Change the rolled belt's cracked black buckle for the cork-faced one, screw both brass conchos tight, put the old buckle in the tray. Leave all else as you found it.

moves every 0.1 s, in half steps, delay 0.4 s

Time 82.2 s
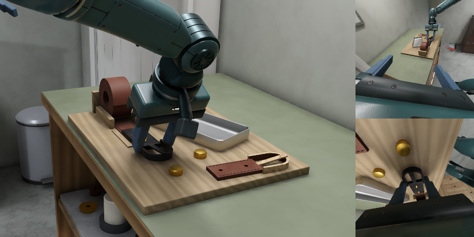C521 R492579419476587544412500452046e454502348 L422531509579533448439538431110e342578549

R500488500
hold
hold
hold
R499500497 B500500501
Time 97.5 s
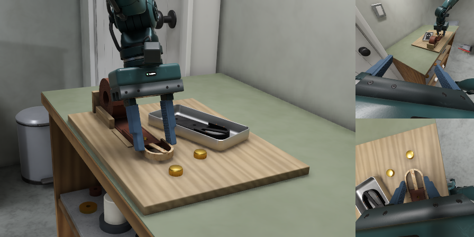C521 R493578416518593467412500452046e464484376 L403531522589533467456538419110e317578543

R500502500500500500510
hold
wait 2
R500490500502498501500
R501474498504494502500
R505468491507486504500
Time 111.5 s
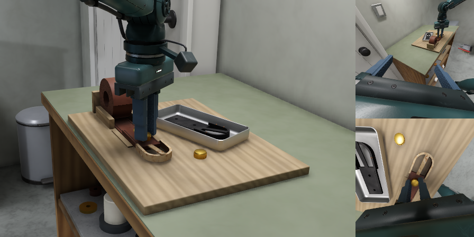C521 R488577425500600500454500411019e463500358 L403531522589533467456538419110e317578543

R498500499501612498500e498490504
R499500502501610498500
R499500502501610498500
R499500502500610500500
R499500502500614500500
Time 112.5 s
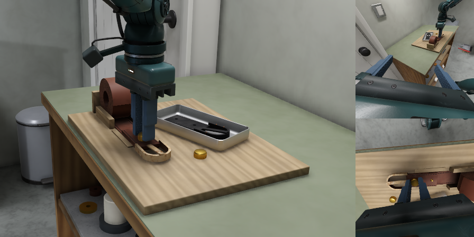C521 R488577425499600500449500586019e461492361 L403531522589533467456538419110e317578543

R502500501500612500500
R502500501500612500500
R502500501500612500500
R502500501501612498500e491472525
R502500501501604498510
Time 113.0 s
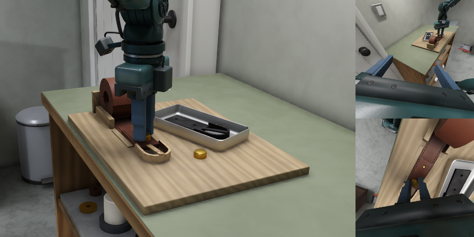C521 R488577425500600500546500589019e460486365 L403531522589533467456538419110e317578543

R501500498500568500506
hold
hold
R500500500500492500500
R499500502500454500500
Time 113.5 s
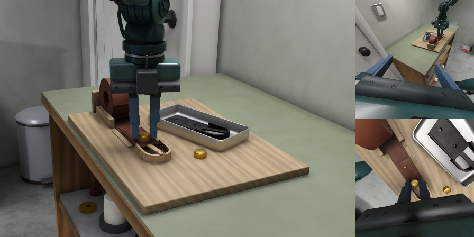C521 R488577425500600500600500509021e458478372 L403531522589533467456538419110e317578543

R499500502500412500500
R498502499500390500500
R501500498498388499500
R500500500498388499500
R500500500497388501500
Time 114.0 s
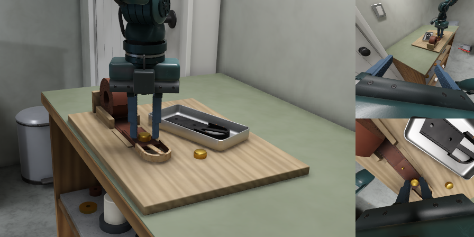C521 R488577425500600500599500511025e458478372 L403531522589533467456538419110e317578543

R500500500499388502500
R502500501500388500500e505532478
R500500500500386500500
R500500500500388500500
R500500500500386500500
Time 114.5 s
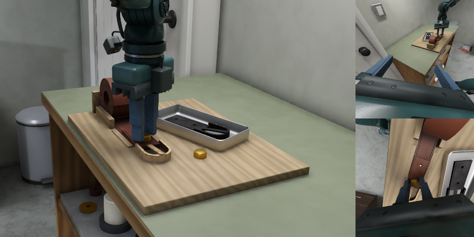C521 R488577425500600500553500585025e460486365 L403531522589533467456538419110e317578543

R500500500499386502500
R500500500497386501500
R500500500498388499500
R500500500500386500500
R500500500499388502500
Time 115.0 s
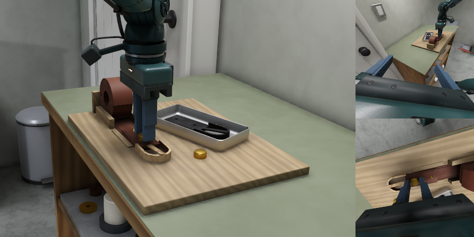C521 R488577425500600500446500584025e461493361 L403531522589533467456538419110e317578543

R500500500500388500500e503520490
R500500500500386500500
R498500499499388502500
R500500500497388501500
R500500500500386500500
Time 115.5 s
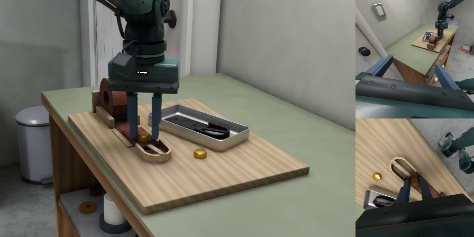C521 R488577425500600500400500497025e462496359 L403531522589533467456538419110e317578543

R500500500500386500500e501514494
R500500500499388502500
R500500500497386501500
R500500500498386499500
R500500500500386500500e501514494
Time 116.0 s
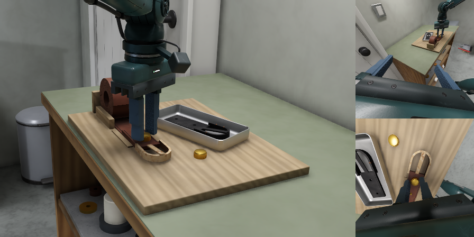C521 R488577425500600500452500412025e463500358 L403531522589533467456538419110e317578543

R501500498499388502500
R501500498499396502500
R500498500500432500500
hold
hold
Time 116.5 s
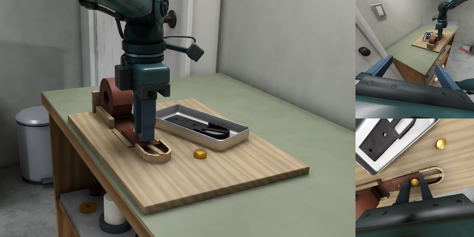C521 R488577425500600500550500413025e463502357 L403531522589533467456538419110e317578543

R500500500500500500484
hold
hold
hold
hold
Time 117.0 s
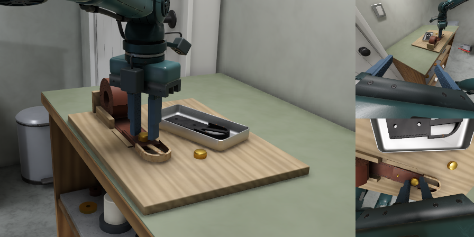C521 R488577425500600500586500448025e463503356 L403531522589533467456538419110e317578543

hold
R500500500500546500500
R500500500500592500500
R500500500500612500500e501496503
R500500500501614498500
R500502500501612498500
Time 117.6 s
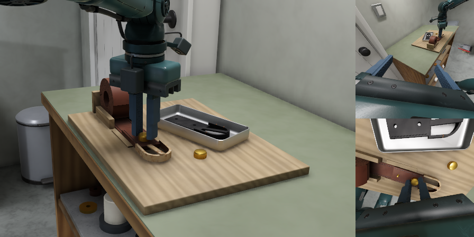C521 R488577425500600500586500448020e463503356 L403531522589533467456538419110e317578543

R500502500500612500500
R500500500502612501500
R500500500503612499500e497496501
R500502500501612498500
R500502500501614498500
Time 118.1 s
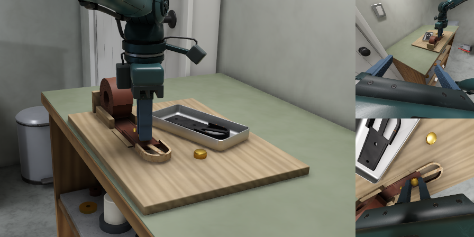C521 R488577425500600500509500400020e463502357 L403531522589533467456538419110e317578543

R500502500500612500500
R500502500503612499500e499496502
R500502500501612498500
R500502500501612498500
R500502500500614500500
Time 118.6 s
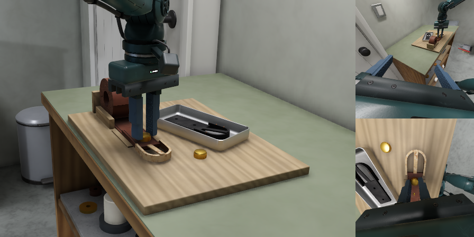C521 R488577425500600500420500441020e463499358 L403531522589533467456538419110e317578543

R500502500500614500500
R500502500501612498500
R500502500501612498500e497488505
R498500499501612498500
R498500499500614500500
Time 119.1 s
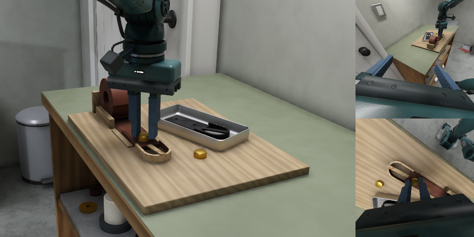C521 R488577425500600500408500539020e462495360 L403531522589533467456538419110e317578543

R500500500500614500500
R500502500500612500500
R500500500500612500500
R500500500503612499500
R500502500501614498500e494478515
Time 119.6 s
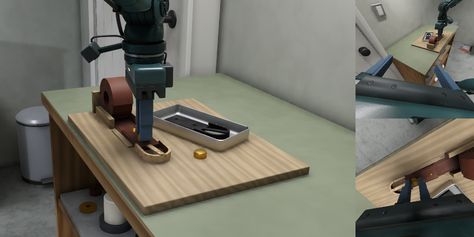C521 R488577425500600500485500599020e461491362 L403531522589533467456538419110e317578543

R500502500500614500500
R500502500500614500500
R500502500501606498510
R500500500501568498506
R500500500500526500500
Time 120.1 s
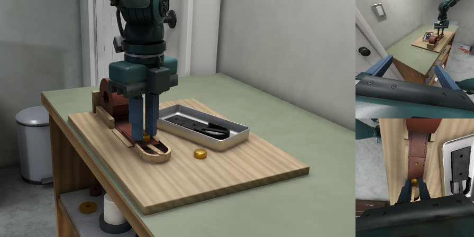C521 R488577425500600500577500564020e459484366 L403531522589533467456538419110e317578543

hold
R501500498500492500500
R500500500500454500500
R500500500500412500500
R500500500500390500500
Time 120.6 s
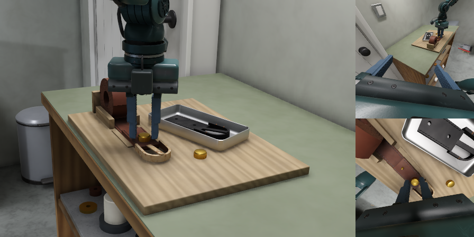C521 R488577425500600500600500498026e458478371 L403531522589533467456538419110e317578543

R500502500499386502500
R500502500497388501500
R502500501498388499500
R500498500500388500500
R500500500500388500500
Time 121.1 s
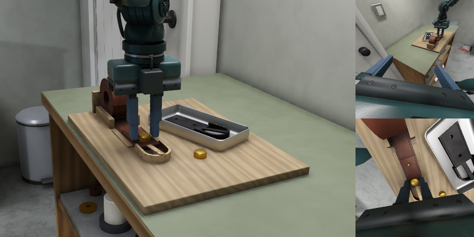C521 R488577425500600500592500539026e459483367 L403531522589533467456538419110e317578543

R500502500500388500500e507530483
R500500500499386502500
R500500500499386502500
R500500500500386500500
R500500500500386500500
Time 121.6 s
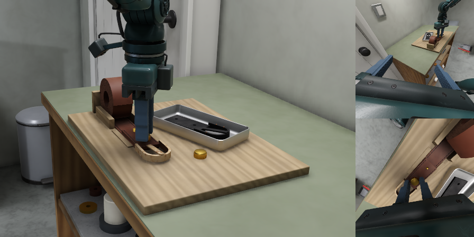C521 R488577425500600500504500600026e461489363 L403531522589533467456538419110e317578543

R500500500500386500500
R502500501498386499500
R500500500498388499500e502518492
R499500502499386502500
R500500500499386502500
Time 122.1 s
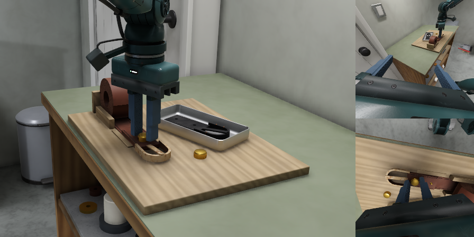C521 R488577425500600500423500564026e462495359 L403531522589533467456538419110e317578543

R500500500500386500500
R500500500500386500500
R500500500497386501500
R500500500497386501500e504512497
R500500500500386500500
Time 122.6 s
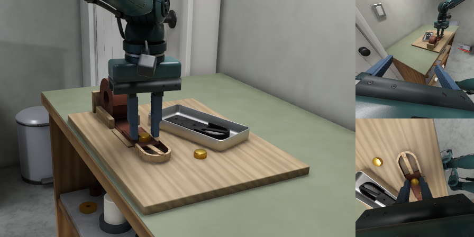C521 R488577425500600500410500457026e463499358 L403531522589533467456538419110e317578543

R500500500500388500500
R500500500498388499500
R500500500497386501500
R500502500499386502500
R500500500499396502500e502512496
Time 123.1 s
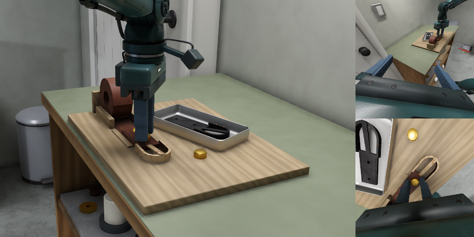C521 R488577425500600500491500400026e463502357 L403531522589533467456538419110e317578543

R500500500500434500500
R500500500500474500500
hold
R500500500500500500484
hold
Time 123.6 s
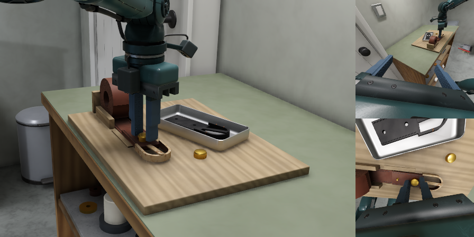C521 R488577425500600500579500439026e463503356 L403531522589533467456538419110e317578543

hold
hold
hold
hold
R500500500500546500500
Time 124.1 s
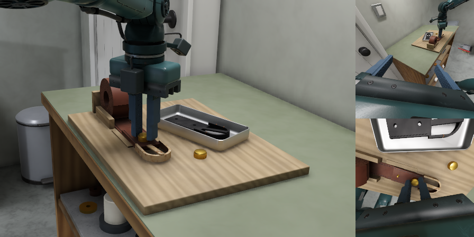C521 R488577425500600500586500449020e463504356 L403531522589533467456538419110e317578543

R500500500500592500500
R500500500500612500500
R501500498501614498500
R501500498501614498500e498498499
R501500498500612500500
R501500498502612501500
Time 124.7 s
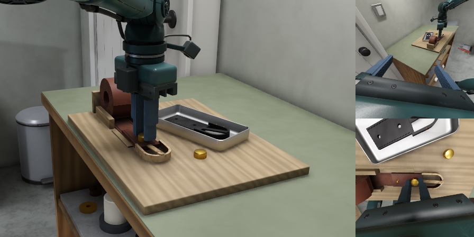C521 R488577425500600500557500418020e463503356 L403531522589533467456538419110e317578543

R501500498503612499500
R498500499501612498500
R498500499500612500500e499494502
R498500499500612500500
R498500499501612498500
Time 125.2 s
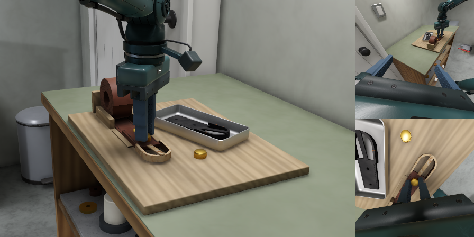C521 R488577425500600500459500409020e463501357 L403531522589533467456538419110e317578543

R498500499501612498500
R498500499500614500500
R498500499502614501500e499490506
R498500499500614500500
R497500501500614500500
